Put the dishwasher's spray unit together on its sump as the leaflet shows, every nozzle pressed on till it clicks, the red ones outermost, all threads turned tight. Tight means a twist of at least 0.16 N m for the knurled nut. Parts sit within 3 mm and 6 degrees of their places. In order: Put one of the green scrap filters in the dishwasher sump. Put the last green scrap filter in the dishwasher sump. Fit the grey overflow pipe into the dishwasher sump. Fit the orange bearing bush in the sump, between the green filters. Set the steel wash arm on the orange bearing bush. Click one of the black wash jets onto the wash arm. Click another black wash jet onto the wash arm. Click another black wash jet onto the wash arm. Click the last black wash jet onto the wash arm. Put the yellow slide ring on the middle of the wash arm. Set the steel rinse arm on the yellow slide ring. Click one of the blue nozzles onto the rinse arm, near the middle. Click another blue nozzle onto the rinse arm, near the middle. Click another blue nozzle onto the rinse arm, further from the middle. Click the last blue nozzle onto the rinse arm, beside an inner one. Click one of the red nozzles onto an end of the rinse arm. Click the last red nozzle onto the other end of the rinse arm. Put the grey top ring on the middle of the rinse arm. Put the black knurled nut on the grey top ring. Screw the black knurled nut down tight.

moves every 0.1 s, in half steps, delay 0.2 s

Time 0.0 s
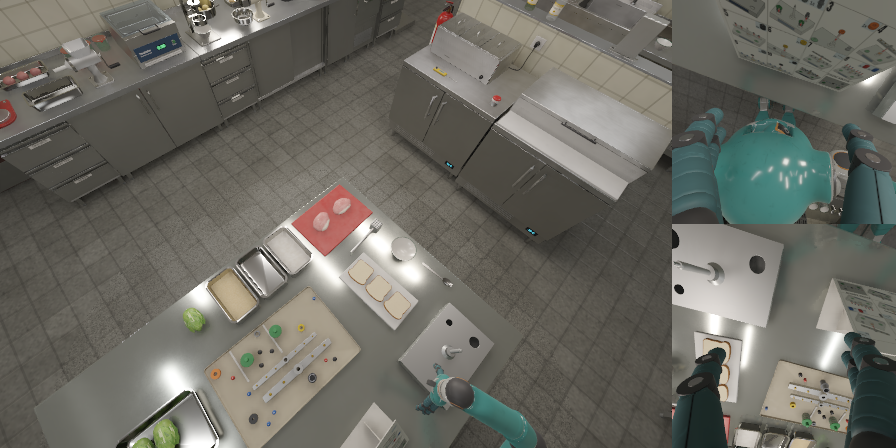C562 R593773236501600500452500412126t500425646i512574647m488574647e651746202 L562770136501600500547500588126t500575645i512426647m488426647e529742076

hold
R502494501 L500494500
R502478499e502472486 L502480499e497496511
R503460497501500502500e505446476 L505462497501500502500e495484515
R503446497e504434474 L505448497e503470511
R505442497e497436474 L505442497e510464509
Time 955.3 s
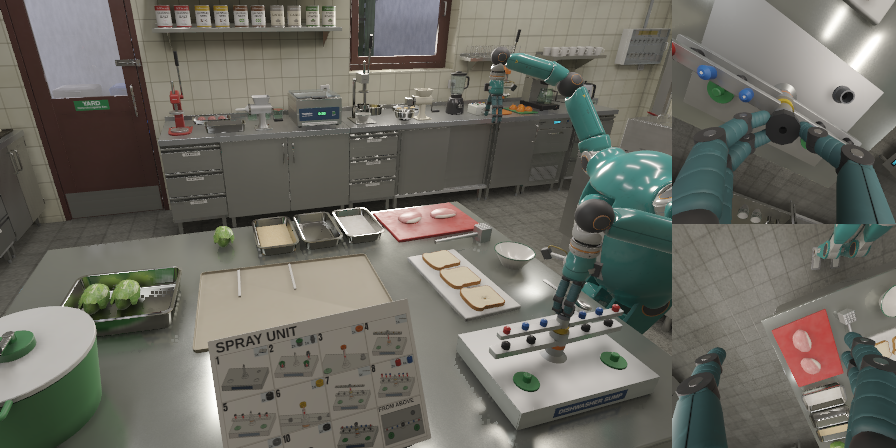C526 R666592703501600500496500400126t500425646i512574647m488574647e734558690 L637652453501600501579499562026t500522645i512477646m488480646e709611454

L497496500500524500500
hold
hold
Lt500477490i500519493m500516494
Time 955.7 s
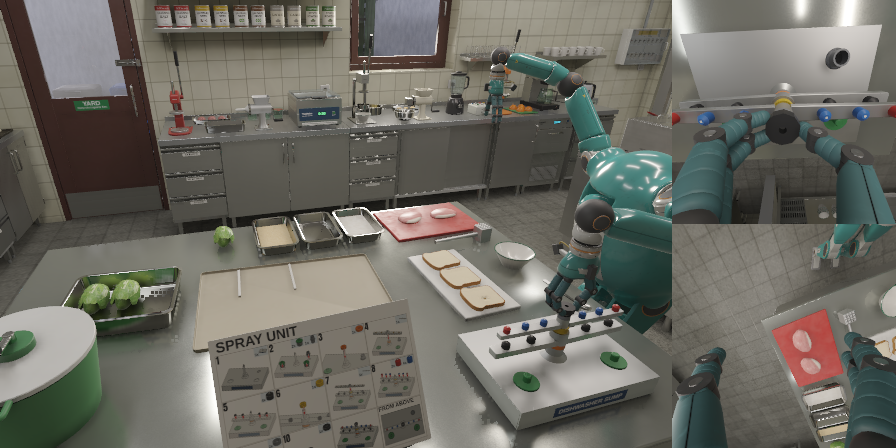C526 R666592703501600500496500400126t500425646i512574647m488574647e734558690 L637652453501600500598499517026t500522645i512477646m488480646e709611454

Lt500492497i500507498m500506498
Lt500501500i500499500m500499500
Lt500502500i500498500m500498500
Lt500502500i500496500m500496500
Lt500503500i500496500m500496500
L500500500t500507500i500494500m500492500
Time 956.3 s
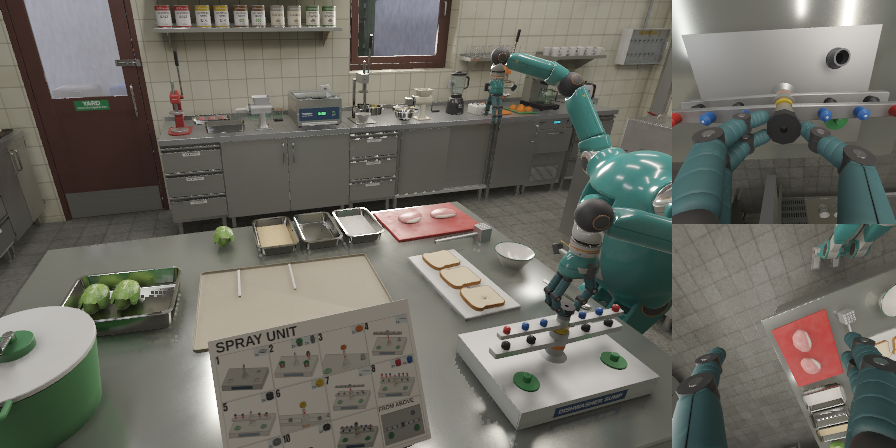C526 R666592703501600500496500400126t500425646i512574647m488574647e734558690 L636652453500600500599500517031t500525646i512476646m488478646e709611454

Lt500507500
Lt500504500
hold
Lm500499501
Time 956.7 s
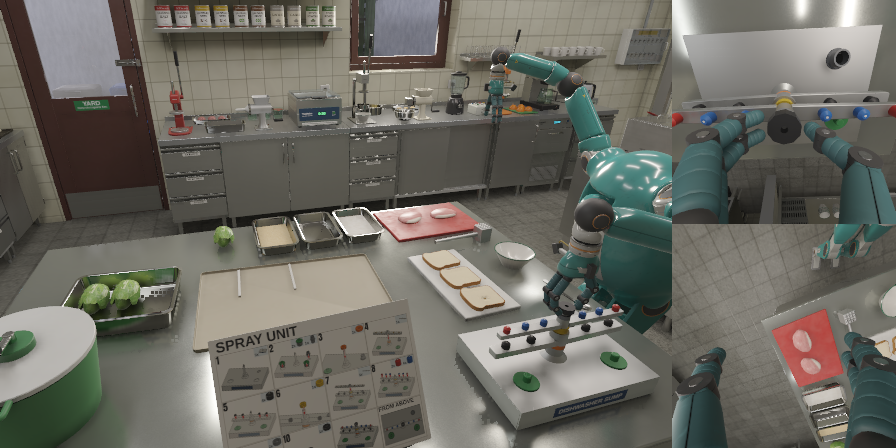C526 R665592703501600500496500400126t500425646i512574647m488574647e734558690 L636652453500600500599500517044t500532646i512470646m488471646e709611454

hold
L500500500500494500500
L500500500500454500500
L500500500500412500500
L500500500500394500500
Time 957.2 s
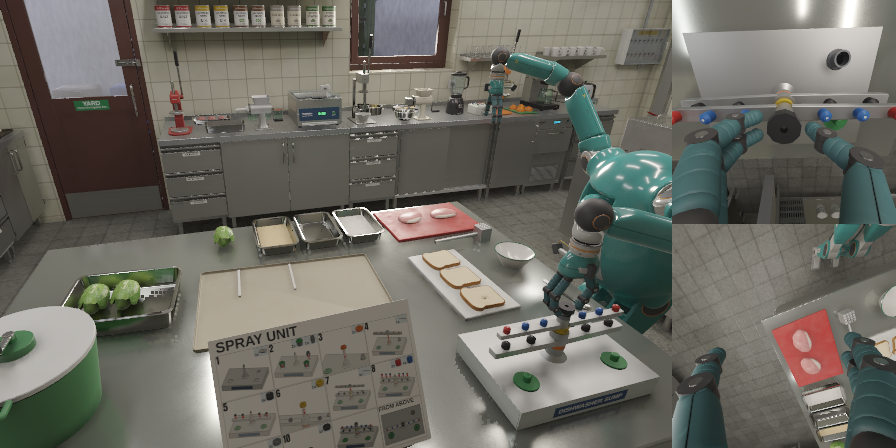C526 R665592703501600500496500400126t500425646i512574647m488574647e734558690 L636652453500600500597500523046t500532646i512469646m488469647e709611454

L500500500500390500500
L500500500500390500500
L500500500500390500500
L500500500501388499500
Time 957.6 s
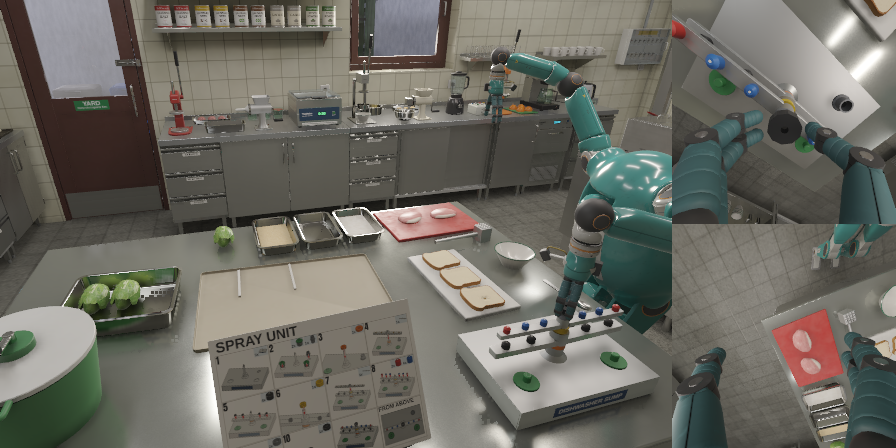C526 R665592703501600500496500400126t500425646i512574647m488574647e734558690 L636652453500600500553500585046t500532646i512469646m488469647e709611454

L500500500501388499500
L500500500500390500500
L500500500500390500500
L500500500500388500500
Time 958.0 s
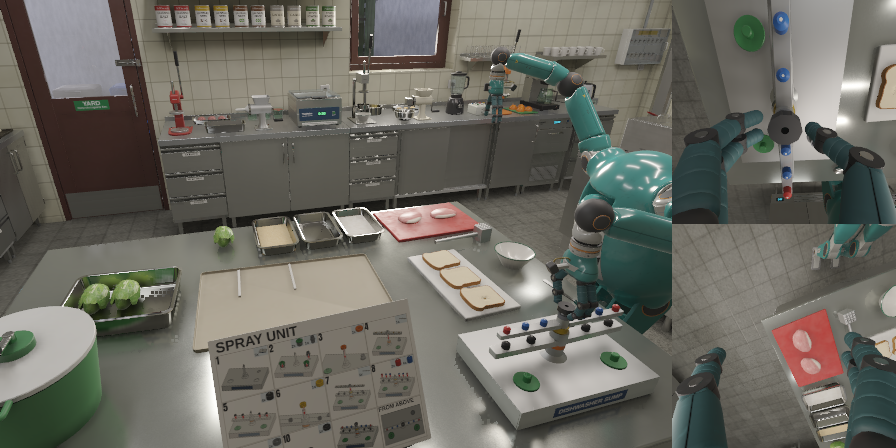C526 R665592703501600500496500400126t500425646i512574647m488574647e734558690 L636652453500600501473500596046t500532646i512469646m488469647e709611454

L500500500500388500500
L500500500501390499500
L500500500501390499500
L500500500499388499500
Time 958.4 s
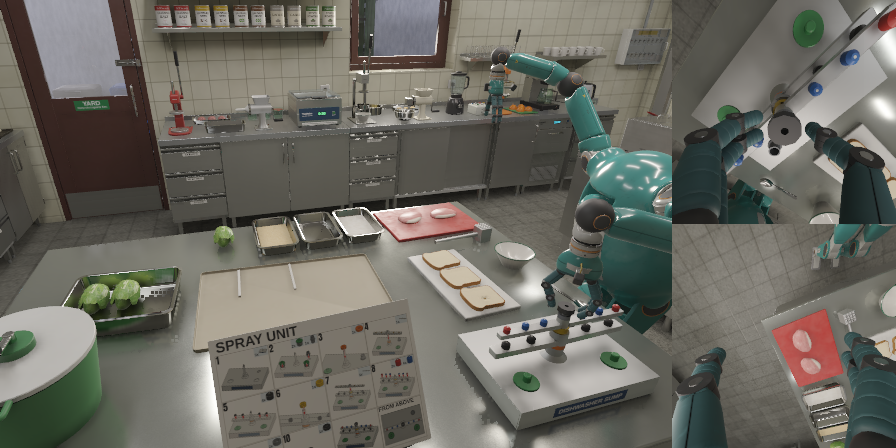C526 R666592703501600500496500400126t500425646i512574647m488574647e734558690 L636652453500600500416500554046t500532646i512469646m488469647e709610454

L500500500499388499500e503494500
L500500500500388500500
L500498500500390500500
L500498500500390500500
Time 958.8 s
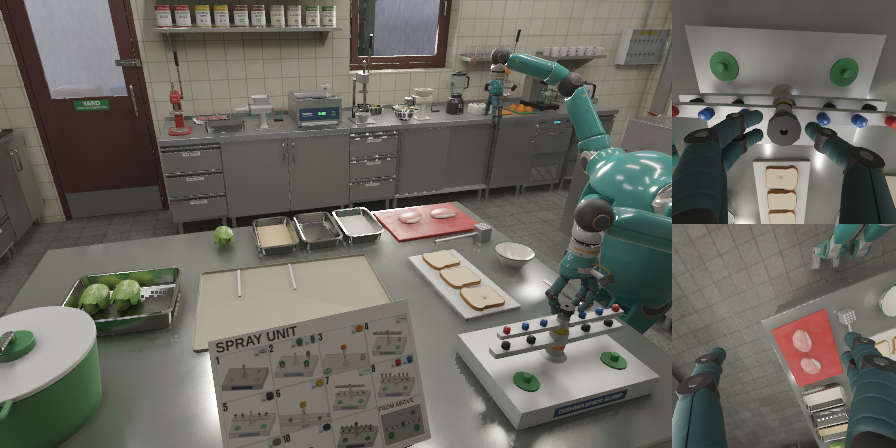C526 R665592703501600500496500400126t500425646i512574647m488574647e734558690 L637652453500600500406500465046t500532646i512469646m488469647e709610454

L500500500501388499500
L500502500501388499500
L500500500500390500500
L500500500500390500500
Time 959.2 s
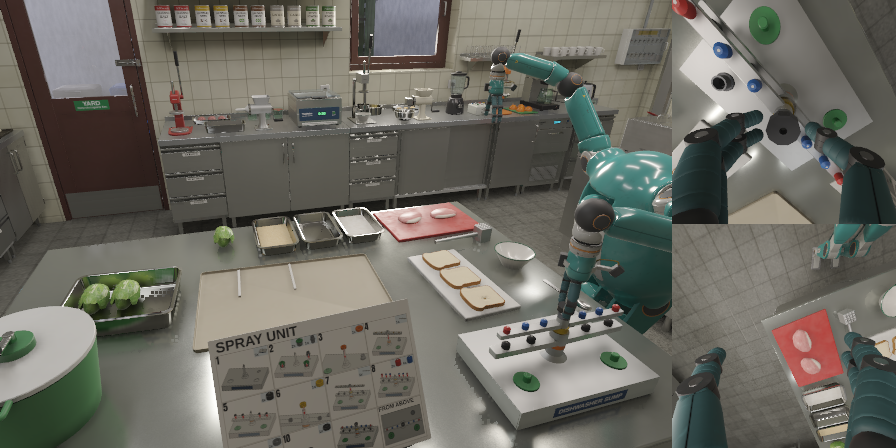C526 R666592703501600500496500400126t500425646i512574647m488574647e734558690 L637652453500600500453500412046t500532646i512469646m488469647e709610454

L500500500500388500500
L500500500500388500500
L500500500501390499500
L500500500501390499500
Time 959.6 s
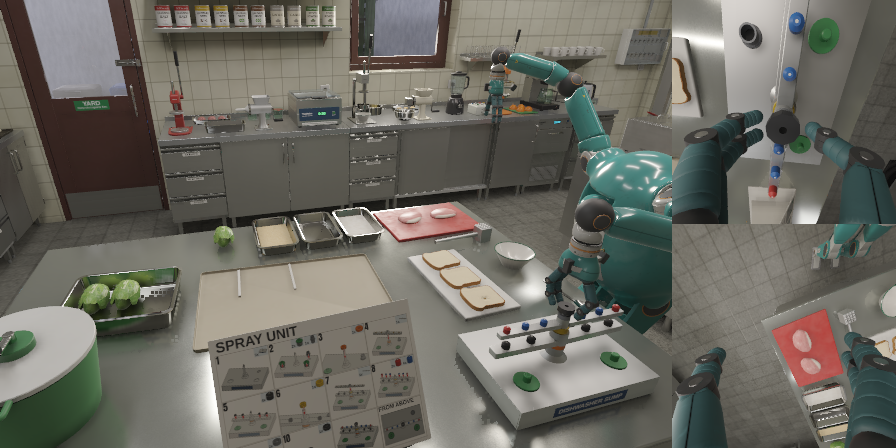C526 R666592703501600500496500400126t500425646i512574647m488574647e734558690 L636652453500600500543500410046t500532646i512469646m488469647e709610454

L500500500500396500500
L500500500500434500500
L500500500500476500500
hold
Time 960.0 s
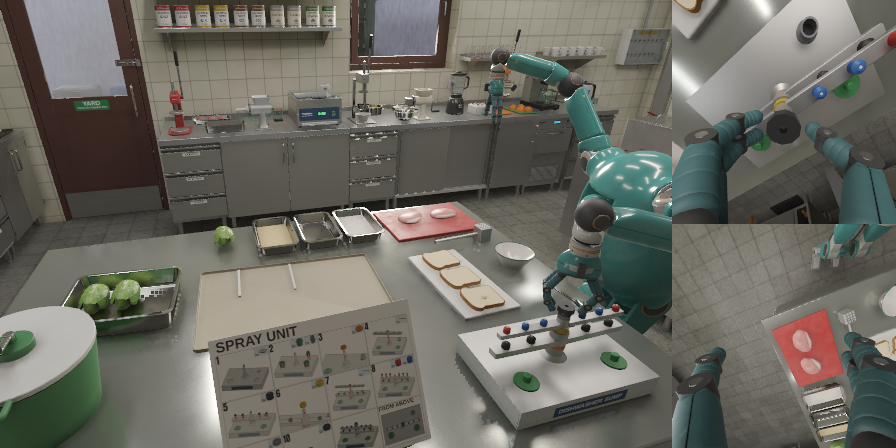C526 R665592703501600500496500400126t500425646i512574647m488574647e734558690 L636652453500600500593500464046t500532646i512469646m488469647e709610454

hold
Lt500496500i500504500m500505500
Lt500495500i500505500m500506500
Lt500495500
Lt500495500i500505500m500506500
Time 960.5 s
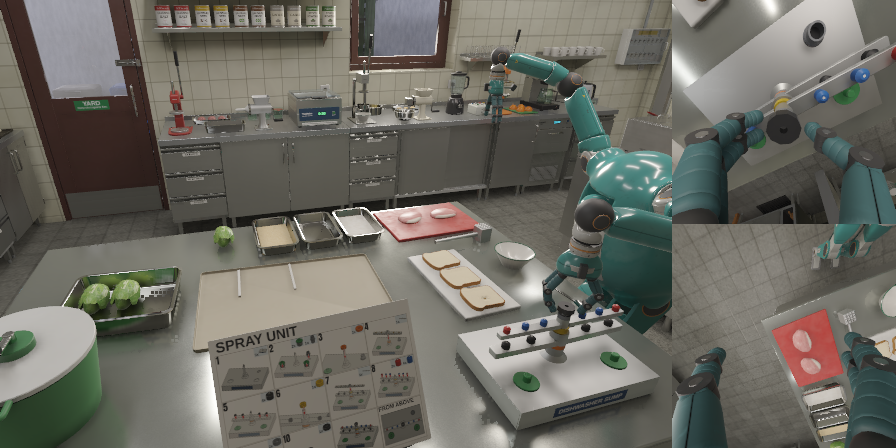C526 R665592703501600500496500400126t500425646i512574647m488574647e734558690 L636652453500600500595500468042t500531646i512471646m488471647e709610454

Lt500495500i500505500m500506500
Lt500498500i500505500m500506500
Lt500501500i500505500m500506500
Lt500498499i500501500m500502499
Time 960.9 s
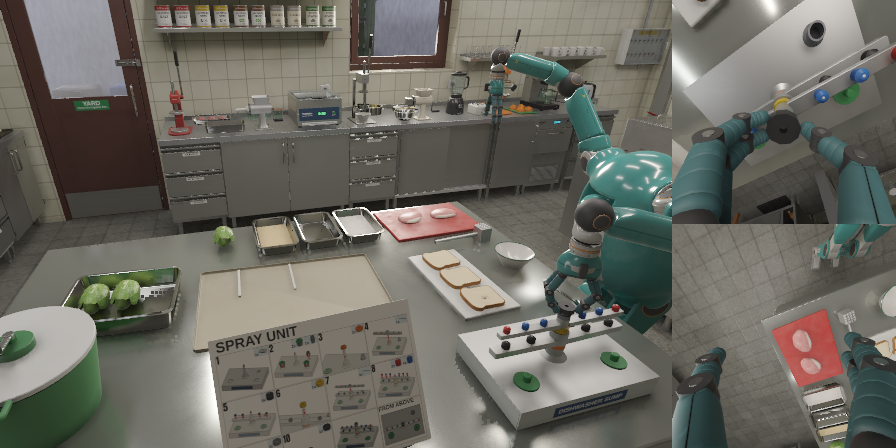C526 R666592703501600500496500400126t500425646i512574647m488574647e734558690 L637652453500600500595500468032t500526646i512476646m488478647e709610454

Lt500486496i500508498m500509497
Lt500474490i500515494m500517493
Lt500467485i500522491m500524490
Lt500469486i500522491
Li500523491m500524490
hold
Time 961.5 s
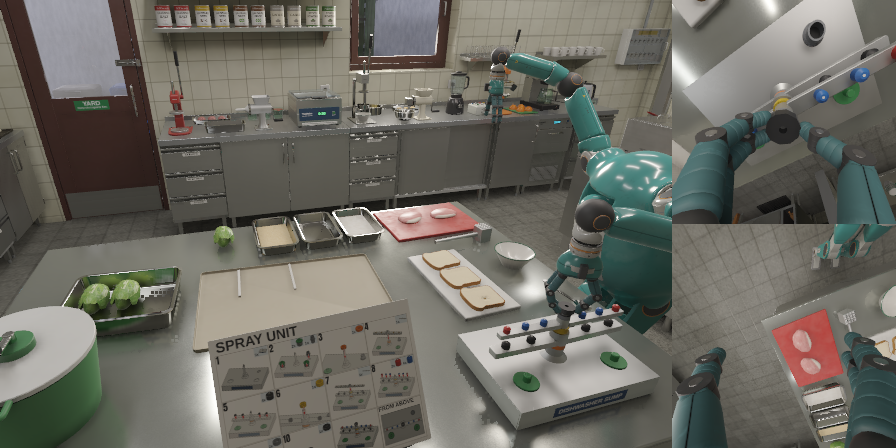C526 R666592703501600500496500400126t500425646i512574647m488574647e734558690 L637652452500600500595500468027t500523645i512479646m488480646e709610454

L499500501500508500500
L499500501500546500500
L499500501500586500500
L500500500500606500500
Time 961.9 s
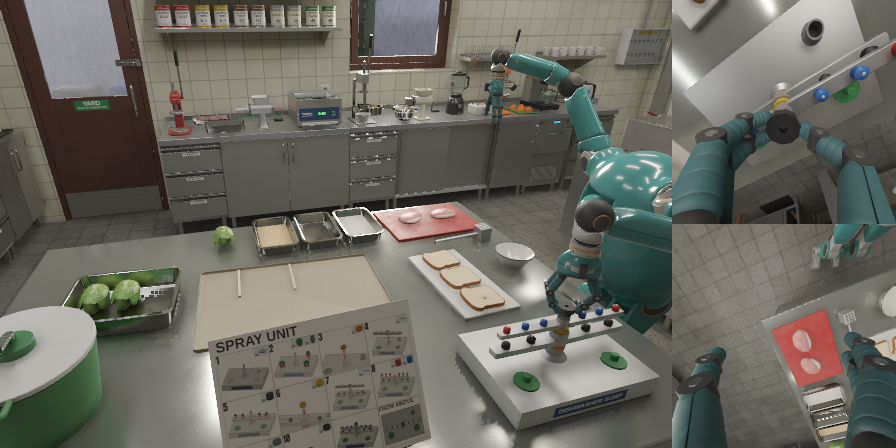C526 R666592703501600500496500400126t500425646i512574647m488574647e734558690 L636652452500600500592500462027t500523645i512479646m488480646e709610454

L501498501500610500500
L501498501500612500500
L501500501500612500500
L501498501499612501500
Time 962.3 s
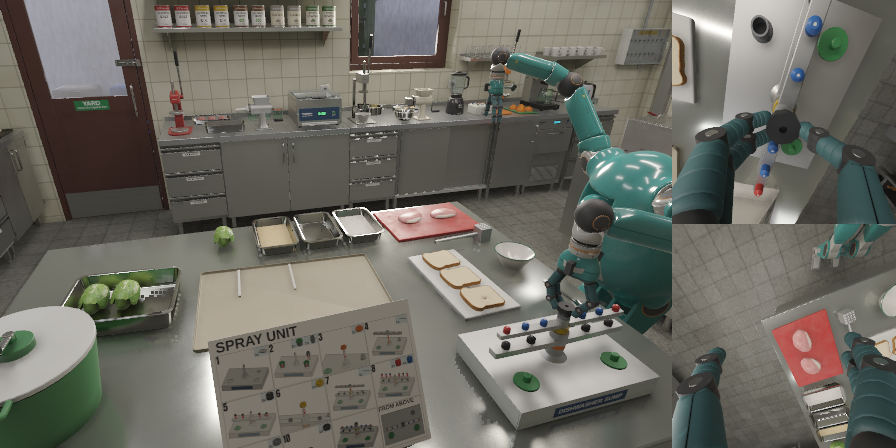C526 R665592703501600500496500400126t500425646i512574647m488574647e734558690 L636652453500600501539500408027t500523645i512479646m488480646e709610454

L503498500499612501500
L503498500500610500500
L503498500500610500500
L503498500499612501500
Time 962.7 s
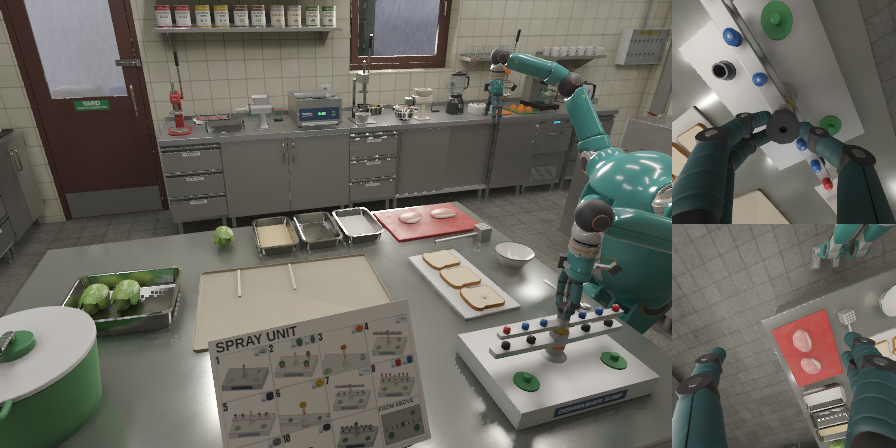C526 R665592703501600500496500400126t500425646i512574647m488574647e734558690 L636652453500600500458500409027t500523645i512479646m488480646e709610454

L503498497499612501500
L503498497500610500500
L503498497500610500500
L503498497499610501500e503492500
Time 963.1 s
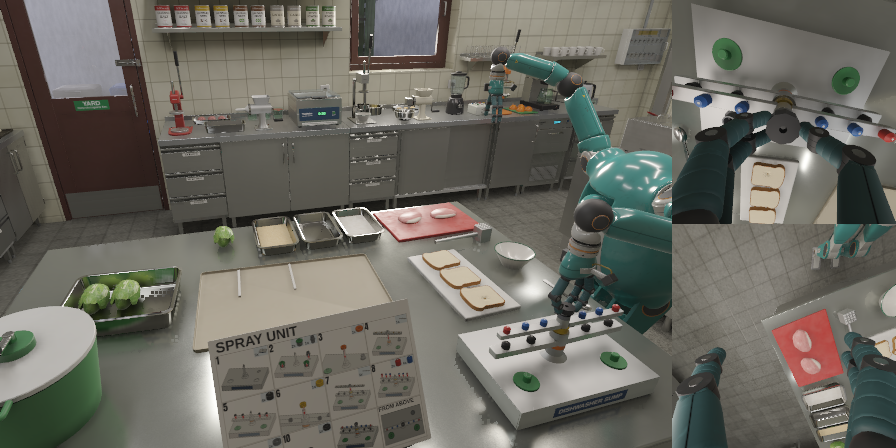C526 R665592703501600500496500400126t500425646i512574647m488574647e734558690 L636652453500600501405500469027t500523645i512479646m488480646e709611454

L501498496499612501500
L501498496499612501500
L501498496499610501500
L500498494499610501500
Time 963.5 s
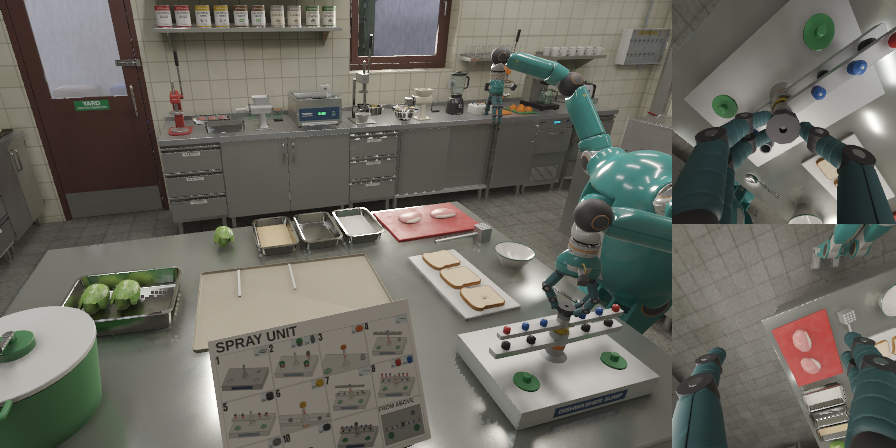C526 R666592703501600500496500400126t500425646i512574647m488574647e734558690 L636652453501600501413500549026t500523645i512479646m488480646e709610455

L500498494501610501500
L500498494501612501500
L498498496499612501500
L498498496499610501500
